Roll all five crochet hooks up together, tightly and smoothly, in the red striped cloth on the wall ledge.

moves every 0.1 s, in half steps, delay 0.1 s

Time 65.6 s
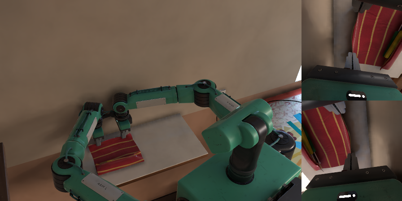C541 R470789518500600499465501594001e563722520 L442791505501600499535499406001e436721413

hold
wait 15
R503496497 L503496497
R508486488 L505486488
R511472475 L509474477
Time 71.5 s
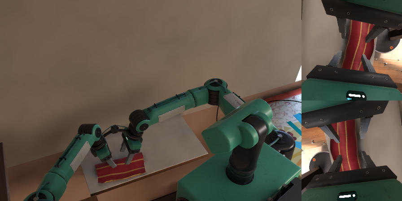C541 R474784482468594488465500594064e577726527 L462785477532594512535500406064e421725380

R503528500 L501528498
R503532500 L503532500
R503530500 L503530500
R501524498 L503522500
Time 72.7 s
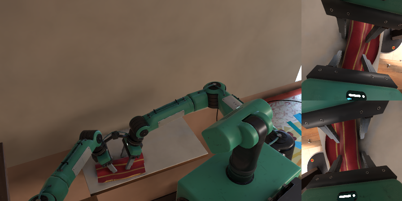C541 R474793482468594488465500594064e577729526 L462794477532594512535500406064e422729381

hold
hold
L501498498
hold
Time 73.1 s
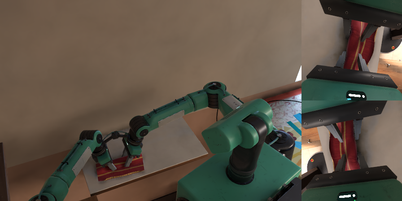C541 R475793482468594489465499594036e577729526 L462794476533594511535499406036e422729381

hold
R503500497
hold
R503498497500500500500 L499494504
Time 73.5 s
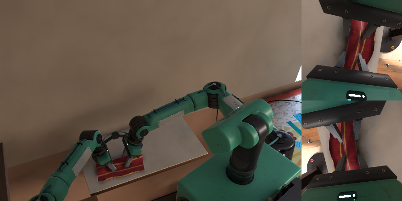C541 R474793482468594489465499594036e577729526 L462794476533594511535499406036e422729381

R500484503507500504500 L498480509510500503500
R498468509515500507500 L496464515518500507500e495482488
R496454517523500509500 L493450523526500509500
R491448529531500510500 L489444535532498512500
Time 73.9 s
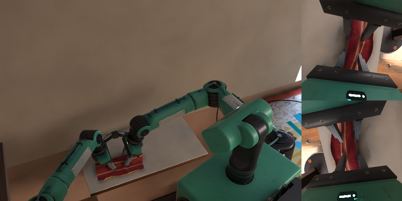C541 R474788483465594495465492593036e576725527 L461790477530594518534507406036e421727378

R487454544535500511500 L483448548538498514500
R482464553535500514500 L479458558538500514500
R481472557534500513500 L479468556534500513500
R483480554526500509500e496476499 L480476551529496512500
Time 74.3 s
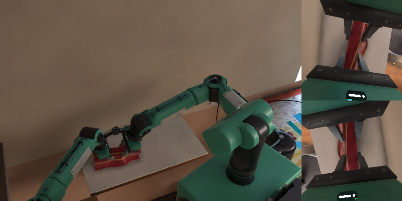C541 R471779491457588517467467588036e575718527 L458781486523589539532531410036e421726376

R491490532516500506500 L486484535519498508500
R498496514
hold
hold
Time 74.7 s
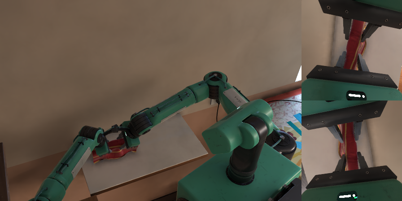C541 R469777496454585525468457585036e575716527 L456780491520586548531541414036e421726376

hold
hold
hold
hold
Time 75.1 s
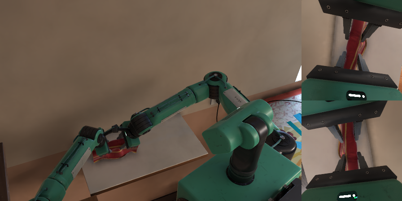C541 R469777496454585526468457585036e575716527 L456780491520586548531541414036e421726376

hold
hold
hold
hold
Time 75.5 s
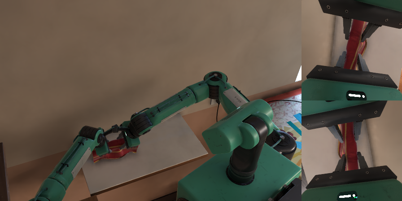C541 R469777496454585525468457585036e575716527 L456780491519586548531541414036e421726376

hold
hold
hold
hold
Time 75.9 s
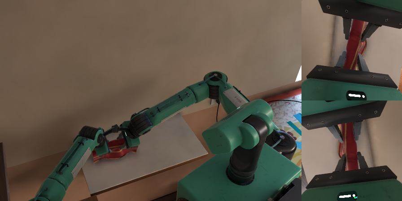C541 R469777496454585525468457585036e575716527 L456780491519586548531541414036e421726376

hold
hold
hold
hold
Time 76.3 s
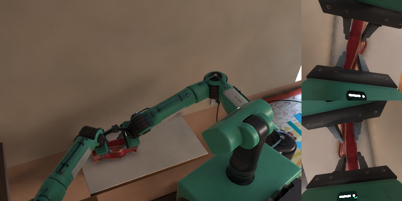C541 R469777496454585526468457585036e575716527 L456780491519586548531541414036e421726376

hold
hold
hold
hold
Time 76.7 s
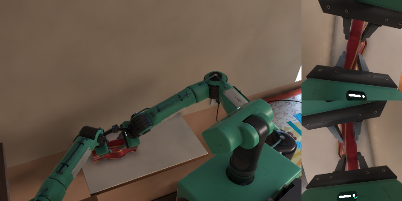C541 R469777496454585526468457585036e575716527 L456780491519586548531541414036e421726376

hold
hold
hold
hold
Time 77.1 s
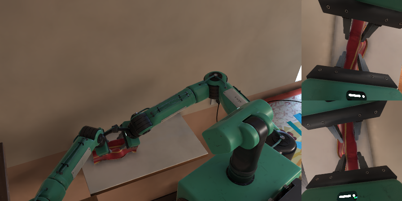C541 R469777496454585525468457585036e575716527 L456780491519586548531541414036e421726376

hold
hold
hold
R503504503 L499496504
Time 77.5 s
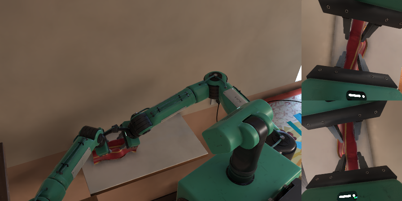C541 R469777496454585526468457585036e575716527 L456780491519586548531541414036e421726376

R505510497 L501502498
R509518486 L505510488
R512526476498500499500 L508518478500498500500
R516532469494500498500 L512524471497498497500e497504482
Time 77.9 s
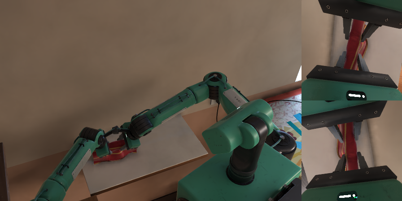C541 R470779494454585526468457585036e575718526 L457782489519586548531541414036e420728373

R518530463484500494500 L514522465487498494500
R518526460475500489500 L515518463477500493500
R518524460469500487500 L515516463471500491500
R517526465466500487500 L513516466471498488500
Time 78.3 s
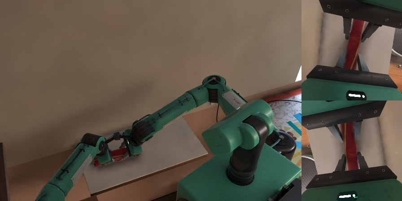C541 R473785486458590514466470589036e575722526 L461787480523590536533528410036e420727373

R515524470468500488500 L510516472472498490500
R512526476472502490500 L508518481475500492500
R508524488479500490500 L503516490480498493500
R506522492482500493500 L502514494484498494500
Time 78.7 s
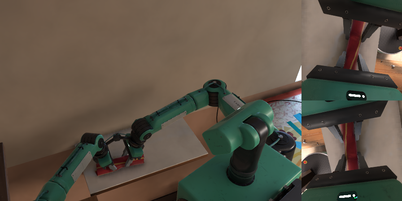C541 R475790479465594495465492594036e576728526 L463792474531594517534506406036e421728376

R505512494488500495500 L501506498490498497500
hold
L498498506
hold
